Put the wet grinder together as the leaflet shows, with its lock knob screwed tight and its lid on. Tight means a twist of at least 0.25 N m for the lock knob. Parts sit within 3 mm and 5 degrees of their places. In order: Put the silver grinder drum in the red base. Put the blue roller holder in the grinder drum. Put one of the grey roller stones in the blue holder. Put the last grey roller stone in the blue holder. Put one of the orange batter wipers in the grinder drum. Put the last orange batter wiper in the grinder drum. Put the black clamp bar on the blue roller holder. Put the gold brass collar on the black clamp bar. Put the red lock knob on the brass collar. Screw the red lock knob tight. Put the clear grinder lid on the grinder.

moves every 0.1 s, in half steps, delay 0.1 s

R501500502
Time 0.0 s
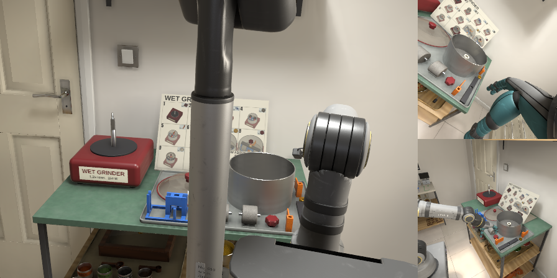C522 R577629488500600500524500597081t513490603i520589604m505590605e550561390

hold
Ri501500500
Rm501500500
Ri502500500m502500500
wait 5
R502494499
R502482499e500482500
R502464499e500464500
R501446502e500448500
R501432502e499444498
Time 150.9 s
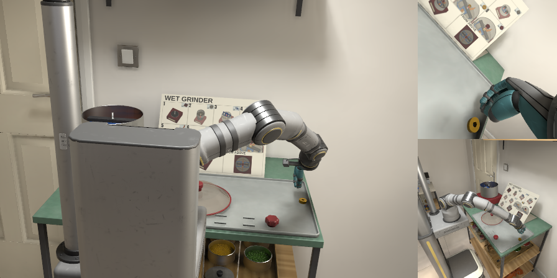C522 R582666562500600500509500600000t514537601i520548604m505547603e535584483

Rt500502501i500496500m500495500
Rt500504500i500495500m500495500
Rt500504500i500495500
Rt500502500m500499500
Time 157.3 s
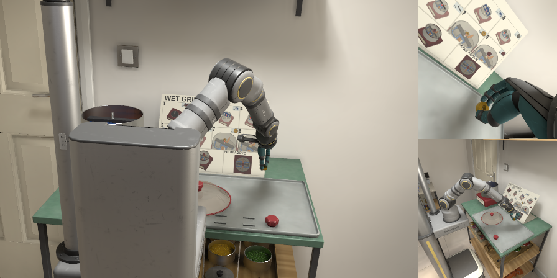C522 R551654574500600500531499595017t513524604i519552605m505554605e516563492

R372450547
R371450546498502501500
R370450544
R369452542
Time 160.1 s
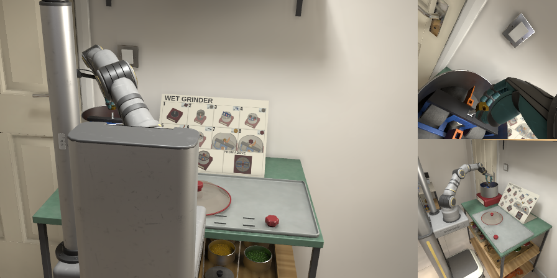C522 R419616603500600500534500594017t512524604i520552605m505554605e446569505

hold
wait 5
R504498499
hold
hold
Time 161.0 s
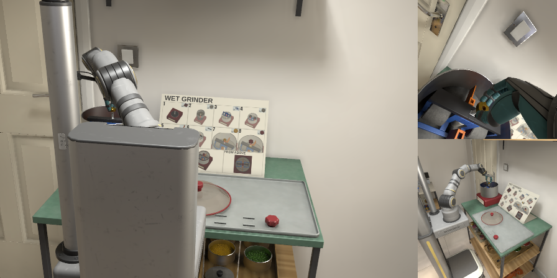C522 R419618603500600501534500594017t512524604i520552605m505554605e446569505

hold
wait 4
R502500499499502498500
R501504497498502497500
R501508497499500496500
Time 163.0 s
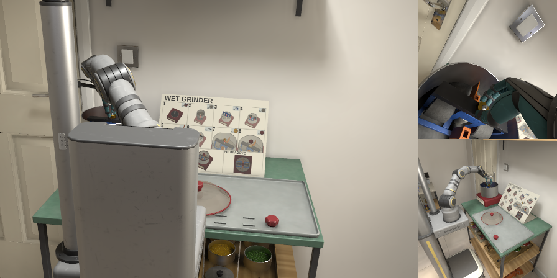C522 R419624603502600500534499594017t514523604i520552605m506554605e444571505

R502510499
R502508499
hold
R503498501
hold
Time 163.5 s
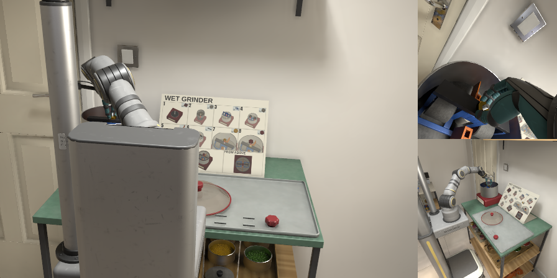C522 R419625603502600500534499594017t514523604i520552605m506554604e444571505

Rt499514496
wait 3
Rt499511497i499497499m499493497
Rt500504499i500499500m500498499
Rt500499500i500501500m500501500
Rt500499500i500501500
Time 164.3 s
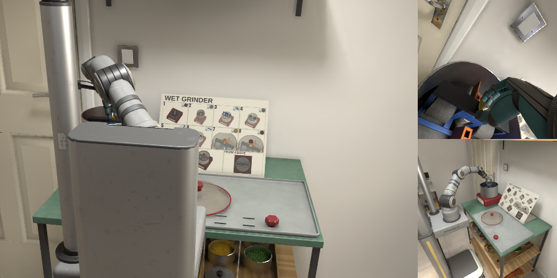C522 R419625603502600500534499594018t513523604i520552605m506555605e444571505

Rt500498500i500502500m500501500
Rt500498500i500503500m500502500
Rt500494500i500507500m500506500
Rt500489500i500512500m500511500
Ri500512500m500511500
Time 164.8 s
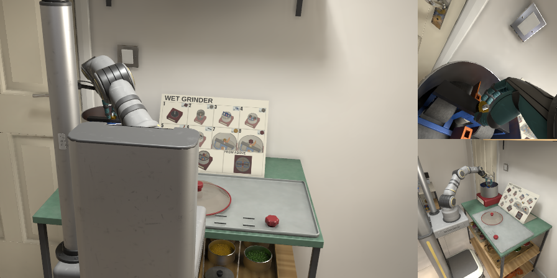C522 R419625603502600500534499594028t513518604i520558605m506559605e444571505

Rt499493500
Ri500504500
hold
hold
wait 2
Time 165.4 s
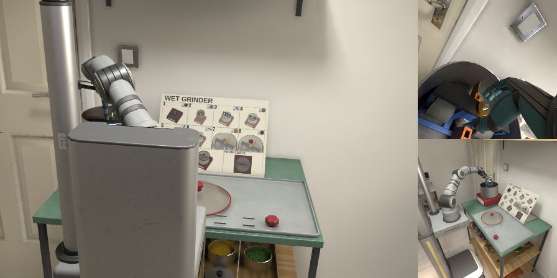C522 R419625603502600500534499594047t513509605i520569605m506569605e444571505

hold
R502498499
hold
R502496499
R503492501
R504484499
R507466500
R516450499
R541446496500502500500
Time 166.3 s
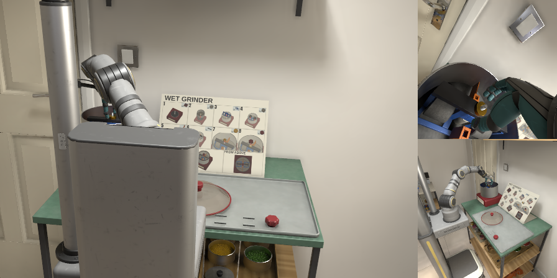C522 R419623602502600500534499594047t513509605i520569605m506569605e445570505

R575454492
R609476488500504500500
R631496485498504501500
R644510483498506501500
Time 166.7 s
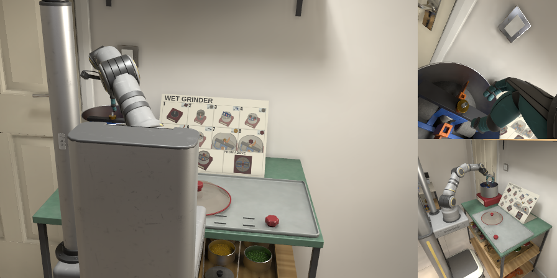C522 R428616602502600500535499594047t513509605i520569605m506569605e449564502

R649518480498506501500
R649524477500506500500
R647530473500506500500
R646532472500508500500
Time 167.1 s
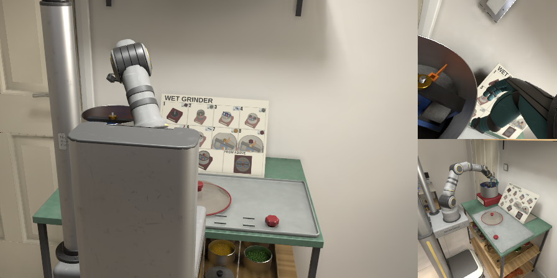C522 R451618599501600500537500593047t513509605i520569605m506569605e457556498

R645532470
R644534466500508500500
R643534464500508500500
R644534461500508500500
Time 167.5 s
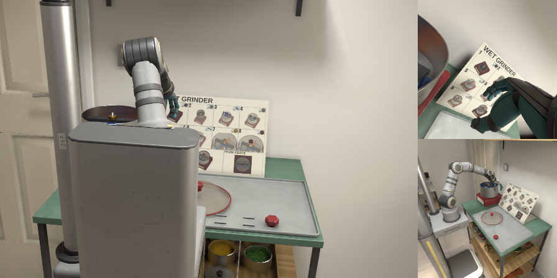C522 R474623594501600500541499591047t513509605i520569605m506569605e465551495

R642534460500508500500
R643534457500508500500
R642534455500508500500
R639534452500508500500
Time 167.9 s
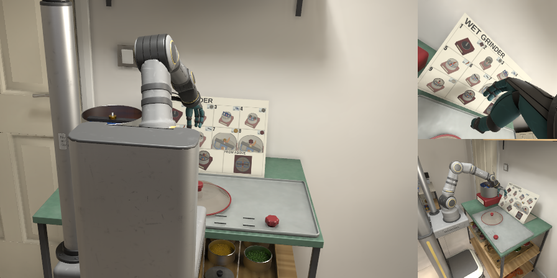C522 R496629588501600500545499590047t513509605i520569605m506569605e472549493

R638534450500508500500
R639534448500508500500
R638534446500508500500
R637534441500508500500
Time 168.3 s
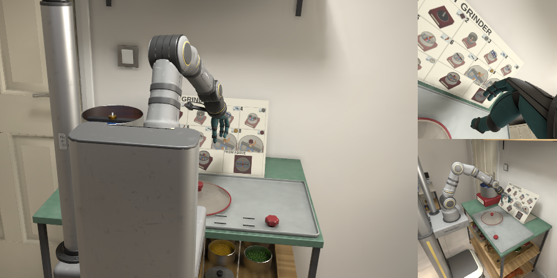C522 R518634580501600500548499588047t513509605i520569605m506569605e481549493

R636534440500510500500
R634534437500510500500
R633534435500508500500
R631534433500508500500
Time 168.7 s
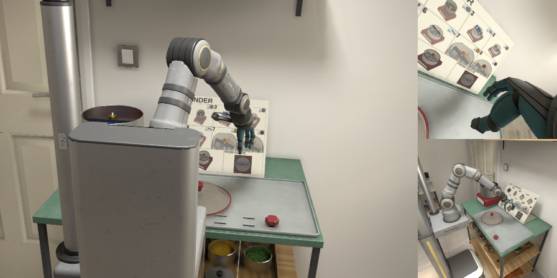C522 R539640571501600500552500585047t513509605i520569605m506569605e492550492

R629534430500508500500
R628534428500508500500
R627534424500508500500
R626534422500508500500
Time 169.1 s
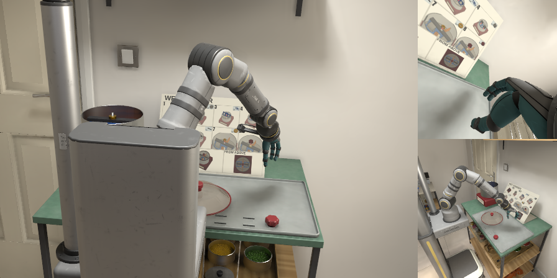C522 R560645560501600500556500583047t513509605i520569605m506569605e506553488

R625534421501508502500
R622534420501508502500
R621534418502508499500
R619534415502508499500
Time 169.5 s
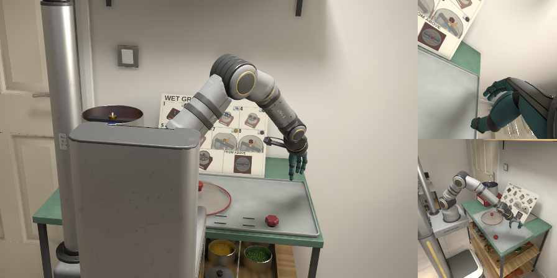C522 R579651547500600500559500580047t513509605i520569605m506569605e518559482

R618534411
R617534409500506500500
R614534409500506500500
R611534408500506500500
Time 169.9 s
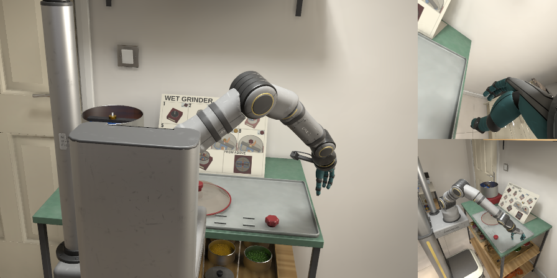C522 R601657532500600500562500578047t513509605i520569605m506569605e531570473

R607532409500506500500
R596528417
R581524427501504497500
R564520441501504497500
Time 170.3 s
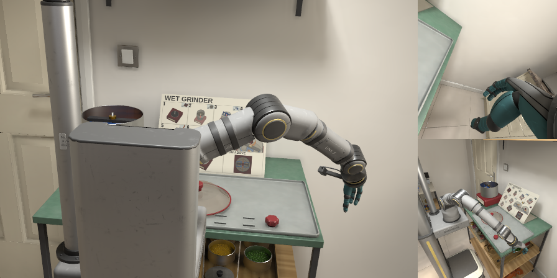C522 R615661519499600500564500576047t513509605i520569605m506569605e537579469

R547516455
R529510472
hold
hold
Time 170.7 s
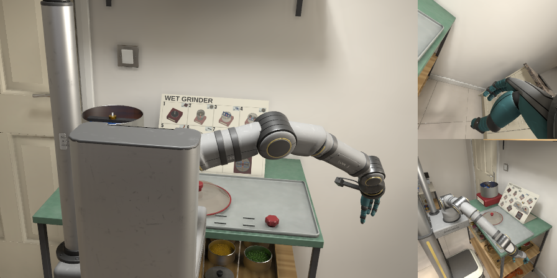C522 R624664511500600501566500575047t513509605i520569605m506569605e540588467

hold
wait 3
R497498502
hold
hold
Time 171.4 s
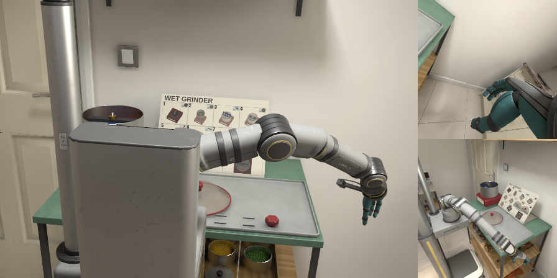C522 R625665510500600501566499575047t513509605i520569605m506569605e541588466

hold
hold
B500503500
B501511500
R497498502 B501523500
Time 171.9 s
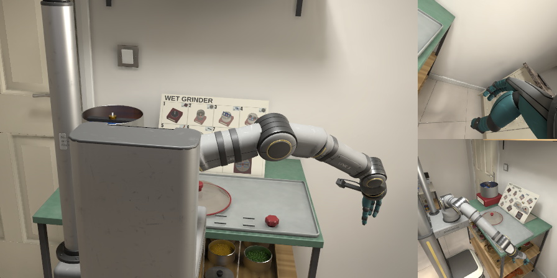C522 R625665510500600501566499575047t513509605i520569605m506569605e540588466

B502536500
B502546500
B502555500
B503561500
